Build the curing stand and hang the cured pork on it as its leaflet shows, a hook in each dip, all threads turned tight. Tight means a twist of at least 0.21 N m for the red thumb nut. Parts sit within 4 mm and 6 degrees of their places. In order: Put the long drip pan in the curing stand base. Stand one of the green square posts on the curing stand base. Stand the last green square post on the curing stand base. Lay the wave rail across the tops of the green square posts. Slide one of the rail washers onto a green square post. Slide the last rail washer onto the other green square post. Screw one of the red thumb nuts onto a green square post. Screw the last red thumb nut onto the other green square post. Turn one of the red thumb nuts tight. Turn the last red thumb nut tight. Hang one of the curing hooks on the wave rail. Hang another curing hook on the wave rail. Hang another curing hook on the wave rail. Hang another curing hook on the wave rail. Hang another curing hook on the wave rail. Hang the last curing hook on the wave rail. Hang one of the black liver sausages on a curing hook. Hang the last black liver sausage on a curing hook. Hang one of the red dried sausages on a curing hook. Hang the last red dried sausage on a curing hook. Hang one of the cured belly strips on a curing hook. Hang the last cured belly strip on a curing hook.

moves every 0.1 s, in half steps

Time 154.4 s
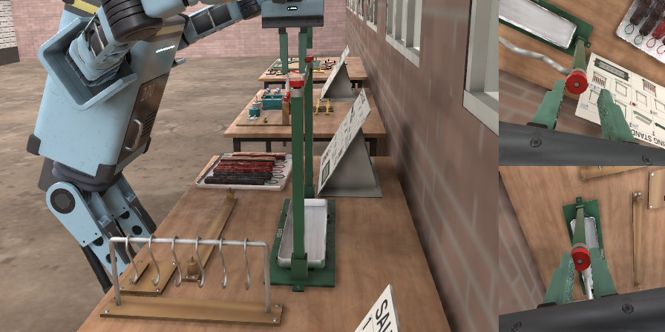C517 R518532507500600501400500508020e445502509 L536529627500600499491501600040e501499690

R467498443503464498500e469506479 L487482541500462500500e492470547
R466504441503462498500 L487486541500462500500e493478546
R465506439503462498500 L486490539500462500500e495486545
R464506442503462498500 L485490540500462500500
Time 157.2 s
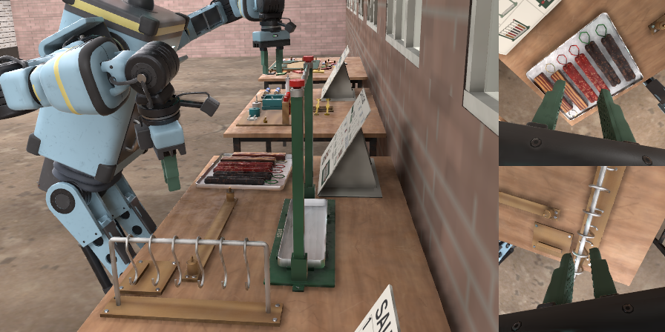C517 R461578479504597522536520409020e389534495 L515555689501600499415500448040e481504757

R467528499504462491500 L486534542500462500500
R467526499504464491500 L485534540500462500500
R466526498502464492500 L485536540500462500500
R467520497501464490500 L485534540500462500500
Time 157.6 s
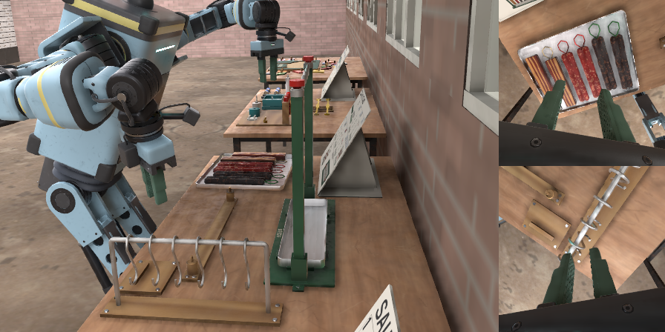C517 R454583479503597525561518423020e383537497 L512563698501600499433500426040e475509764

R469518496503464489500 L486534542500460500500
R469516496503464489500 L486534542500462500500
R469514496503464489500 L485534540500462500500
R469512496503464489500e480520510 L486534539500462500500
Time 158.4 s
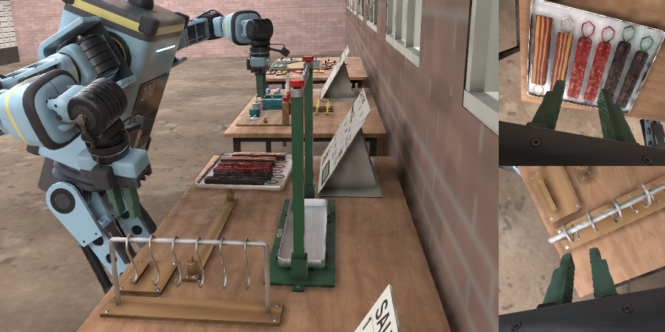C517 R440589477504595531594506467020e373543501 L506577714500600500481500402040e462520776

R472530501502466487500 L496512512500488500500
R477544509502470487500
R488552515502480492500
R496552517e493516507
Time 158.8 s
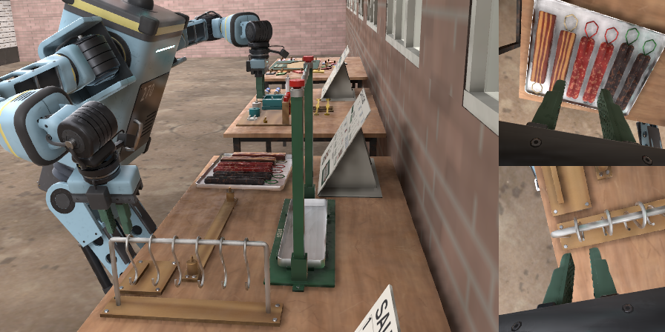C517 R436599479505594533599500485020e369545503 L506578715500600500484500401040e460521777

R500532512e496512505
R500510504
hold
hold
R501520506
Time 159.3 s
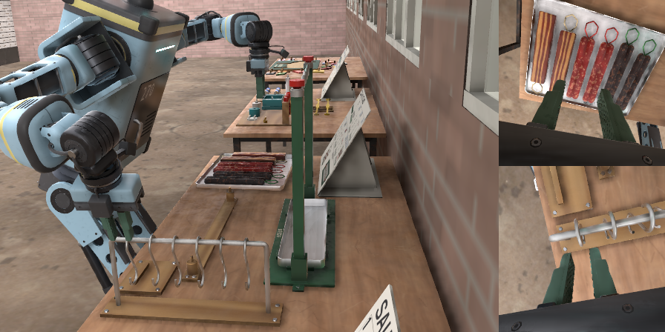C517 R436601480505594533599500485020e369546504 L506578715500600500484500401040e460521777

R503540512499500503500
R502544515
R501538513
R501522509
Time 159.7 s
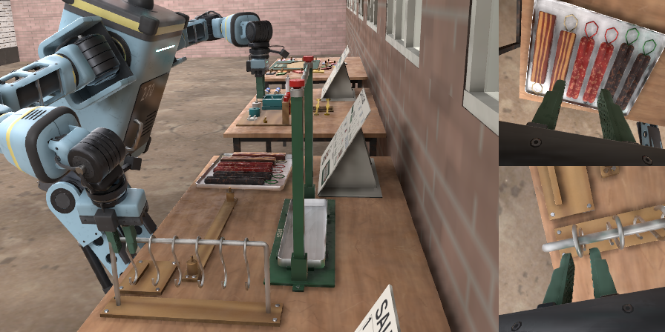C517 R437610483504594533599501485020e369547504 L506578715500600500484500401040e460521777

hold
hold
R500500500500500500480
hold
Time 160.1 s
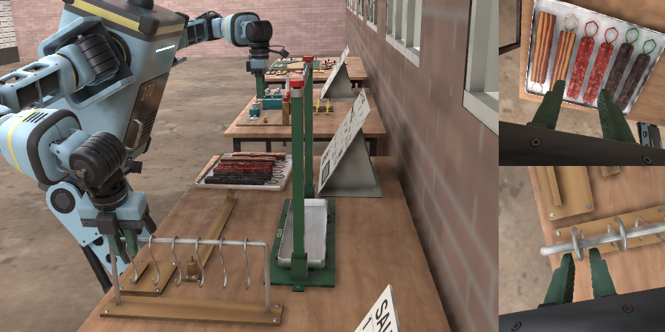C517 R437611483504594533599501485019e369547504 L506578715500600500484500401040e460521777

hold
hold
R501498497
R500482496
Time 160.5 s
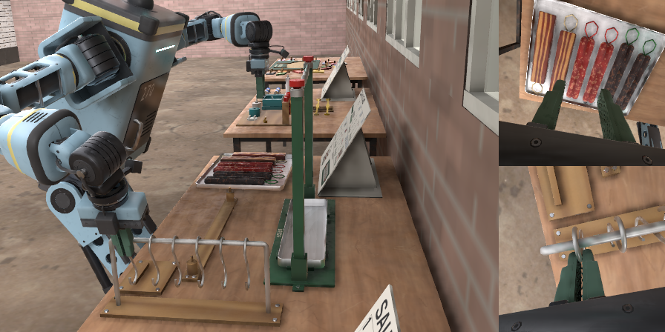C517 R437610483504594533599501485004e369547504 L506578715500600500484500401040e460521777

R499464491e498502501
R497454483e500500500
R498448473e505496497
R498446466
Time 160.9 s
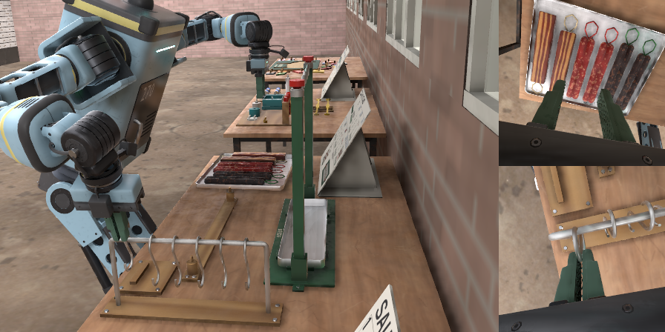C517 R436600479504594533599501485004e369546504 L506578715500600500484500401040e460521777

R499452468500502500500
R501470478
R500490493
hold
hold
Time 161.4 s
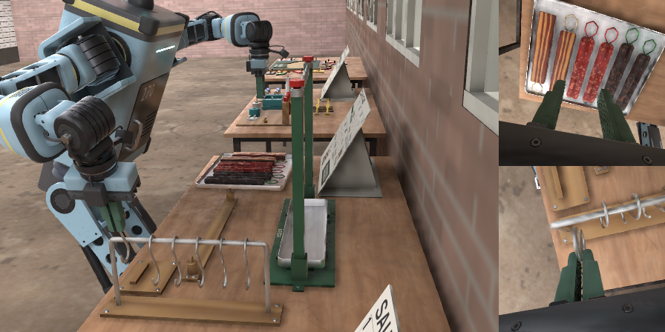C517 R436595475505594533599501484004e371544502 L506578715500600500484500401040e460521777

R512478497498506501500
R526454493497516502500
R545438501495526503500
R557434512495532503500e528490488
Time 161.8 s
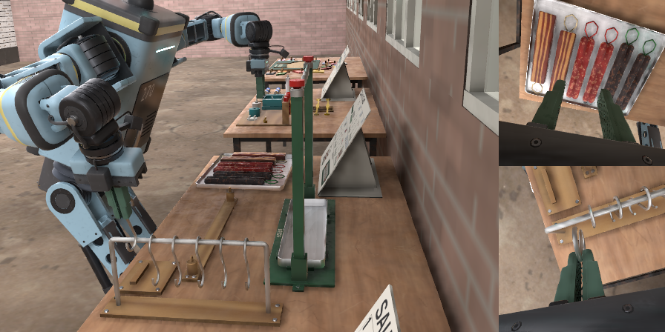C517 R441586474507595530596501473004e374542501 L506578715500600500484500401040e460521777

R564432524495534503500
R563436534495536503500
R560444552497534502500
R556452569498532501500
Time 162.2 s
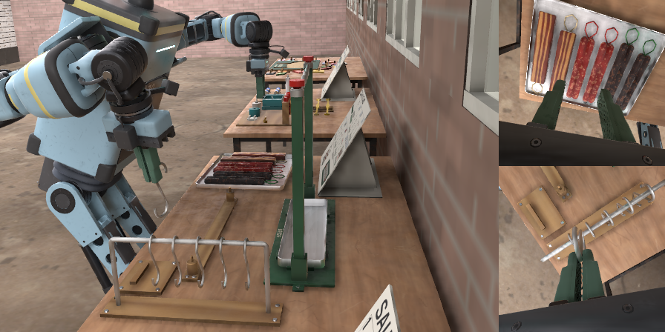C517 R455573482512596523586501449004e380539498 L506578715500600500484500401040e460521777

R550462582498528501500
R545472589498524501500e522494494
R541476594500524500500e522494494
R541476594500524500500e533486492
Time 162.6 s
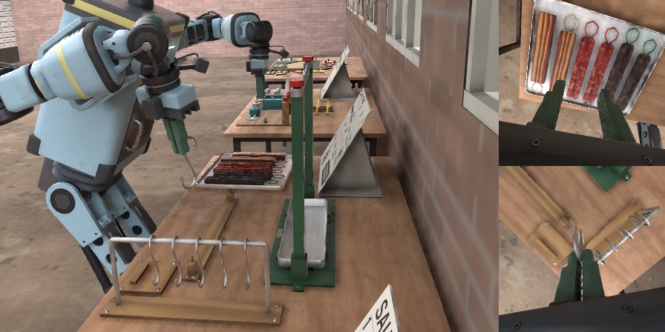C517 R466566500516597519574500433004e384537497 L506578715500600500484500401040e460521777

R541478594500522500500
R541480594500522500500
R541478594500522500500
R540478593500522500500
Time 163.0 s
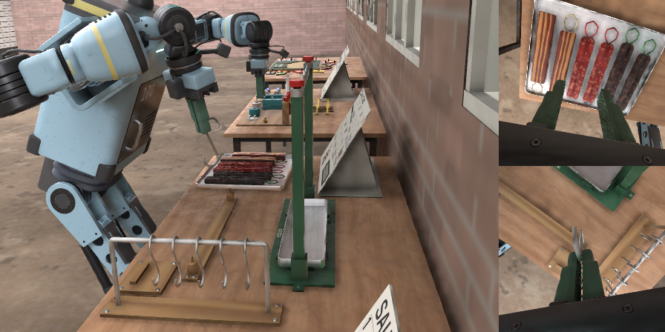C517 R476561521519597515562500422004e394531494 L506578715500600500484500401040e460521777

R540478593500524500500
R543478593500524500500
R543478593501522497500
R543478593501522497500e584444514
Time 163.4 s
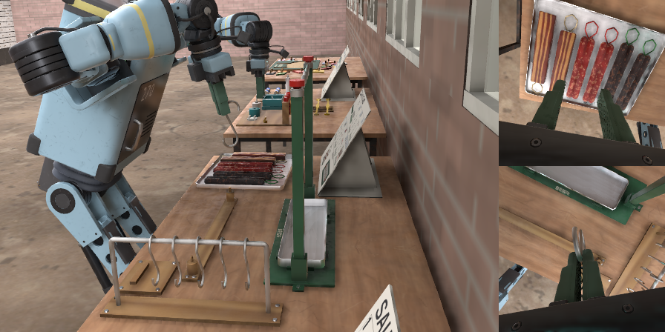C517 R485556541522597511548499412004e410521494 L506578715500600500484500401040e460521777

R542478592501524497500e585438520
R544476590501524497500
R545480592501524497500
R547480591501524497500
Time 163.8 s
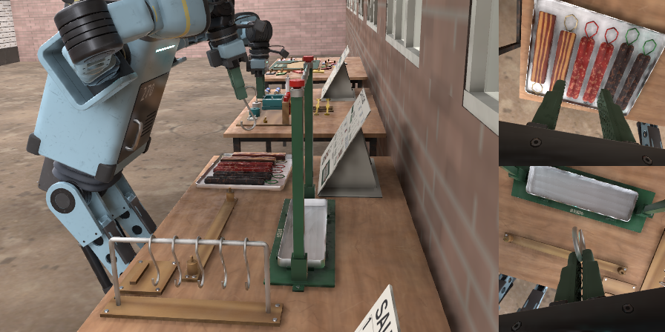C517 R495551561526596507532498405004e430508500 L506578715500600500484500401040e460521777

R547478591501524497500e589444558
R547478591501524494500e582444565
R547478591501524494500e578452570
R547478591501524494500e576458578
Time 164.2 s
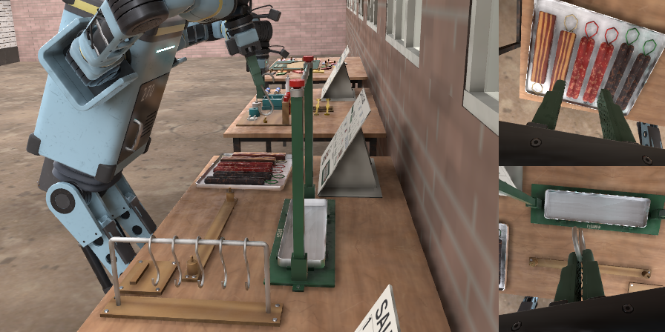C517 R506547581529596502514498401004e449497514 L506578715500600500484500401040e460521777

R548482590502524496500e571462585
R548480590501524494500e562462589
R548478590501524494500e556468592
R546480587501522494500e548474590
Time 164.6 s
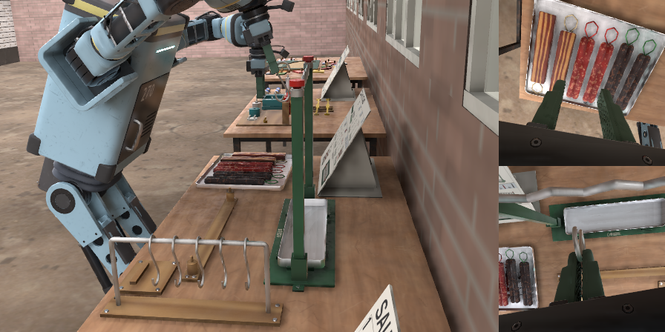C517 R516542601532595497496499400004e464489533 L506578715500600500484500401040e460521777

R537486571501518494500
R527490552501514494500
R514494527502508496500
hold
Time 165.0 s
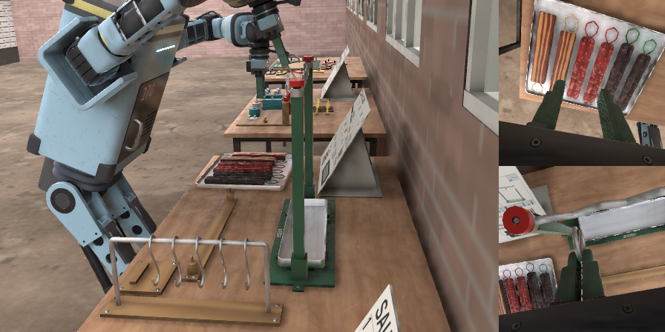C517 R522540613534594495485500401004e470486546 L506578715500600500484500401040e460521777

hold
hold
R515508498
R530516496500498500500
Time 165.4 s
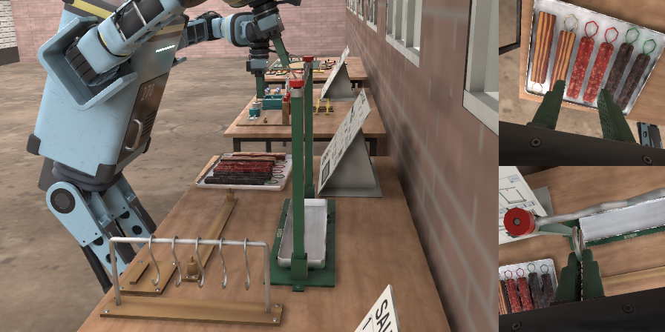C517 R523541612535594495485500401004e470487545 L506578715500600500484500401040e460521777

R535522495 L500500500
R532524495
R524526497
R515528498
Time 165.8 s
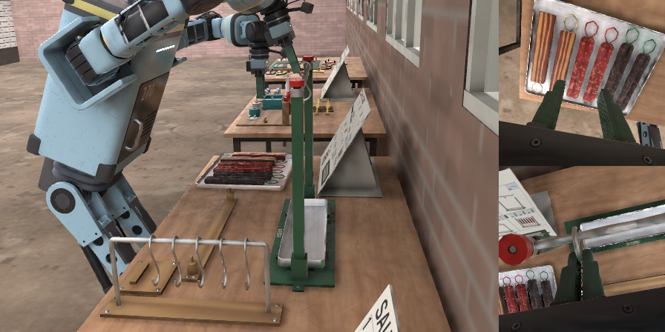C517 R530546611534594495486500401004e473491546 L506578715500600500484500401040e460521777

R509528499e503508498
R506524499502498499500e502504499
R504514500e502504499
R502506499500500500500
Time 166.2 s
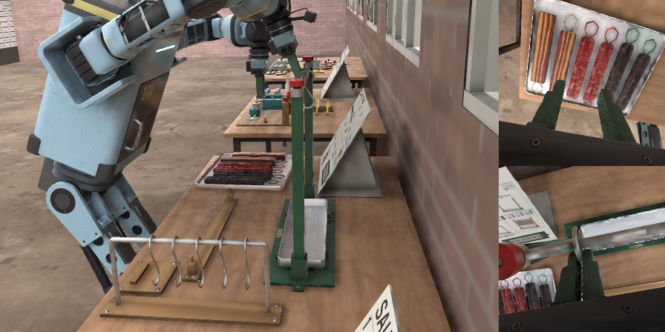C517 R532551611535594496487501401004e474493546 L506578715500600500484500401040e460521777

R500500500
hold
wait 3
R500498500
hold
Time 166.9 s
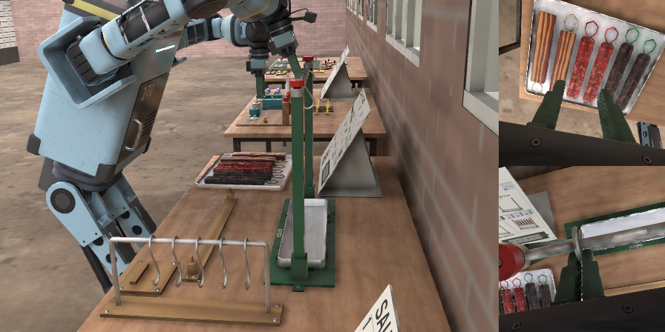C517 R532551611535594496486501401004e474493546 L506578715500600500484500401040e460521777

hold
hold
R500500500500500500516
hold
hold
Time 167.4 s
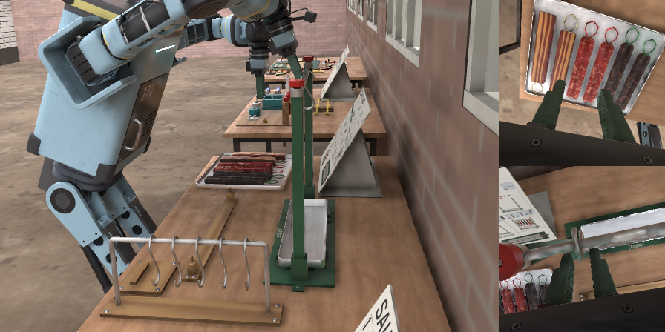C517 R532551611535594496486501401020e474493546 L506578715500600500484500401040e460521777

hold
R486494499
R460480496500498500500
R443482476499490503500
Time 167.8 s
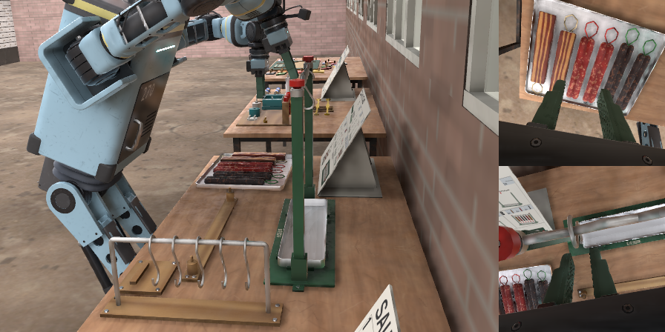C517 R526548610535594496488501401020e472491545 L506578715500600500484500401040e460521777

R438498444498480504500
R441518419497474507500e452514410
R445528410498472508500e444524405
R449532409500470507500e439538404
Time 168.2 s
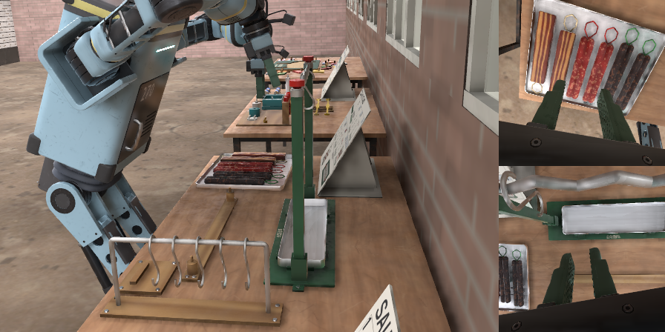C517 R514552593531595501507499400020e462494527 L506578715500600500484500401040e460521777

R449530409499470506500e432542408
R449528409499470506500e424542415
R449530409499470506500e421548424
R451532408499470506500e412550430
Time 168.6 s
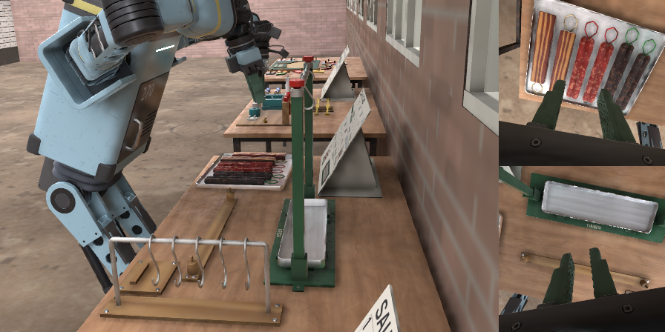C517 R503558574527596507530499404020e446503509 L506578715500600500484500401040e460521777

R451532408498470504500e405550436
R450528411499472503500
R450528411499472503500
R451530408499470503500
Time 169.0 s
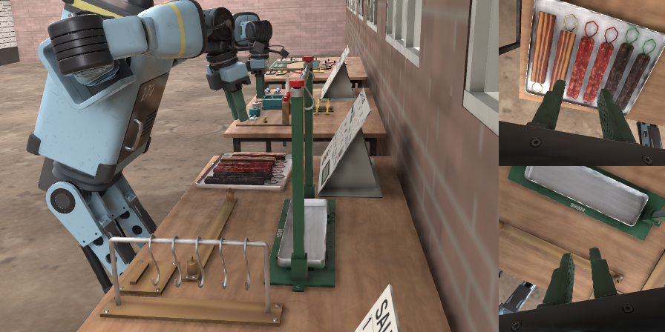C517 R493564556524596511547499412020e424515497 L506578715500600500484500401040e460521777

R452530410501470502500
R452530410501470502500
R452530410501470502500
R452530410501470502500
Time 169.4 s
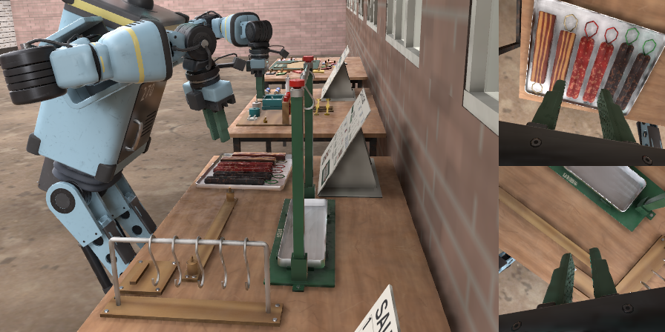C517 R480571534519597518567501426020e402527494 L506578715500600500484500401040e460521777

R453528409502468499500
R453528409502468499500e430538512
R451530408502470499500e440536513
R451530408502470499500e447532514
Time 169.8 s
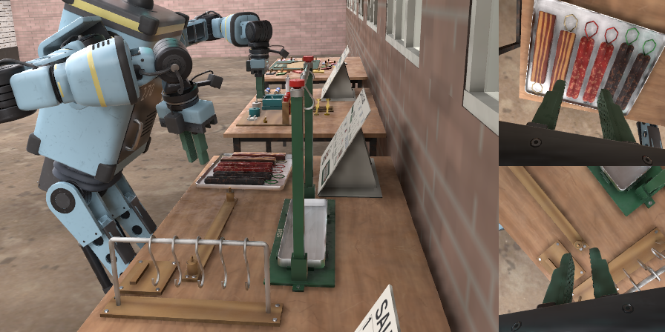C517 R469578514515596523582501443020e386535496 L506577715500600500484500401040e460521777

R452530407502470499500
R453530409502470499500
R453528409501470497500
R452528407502470496500e481508507
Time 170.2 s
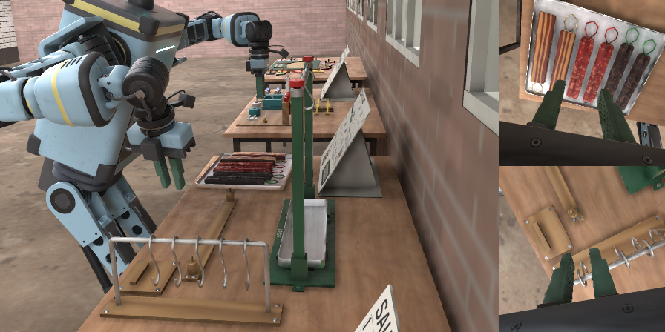C517 R458584495510595528593501463020e379539498 L506578715500600500484500401040e460521777

R451530405502470496500e495510503
R455538415503472498500
R460552431503474498500
R471562457501480497500
